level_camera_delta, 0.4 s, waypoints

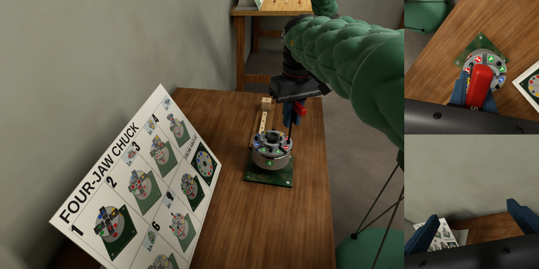R 175 108 996, -94 29 -15, -3 37 93, 110. L 190 420 577, 0 100 0, -97 0 -24, 15. Camera 1416, -5 61 79, 100 8 0

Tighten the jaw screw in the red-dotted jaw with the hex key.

R501500500500500500500 L500501500500606501486
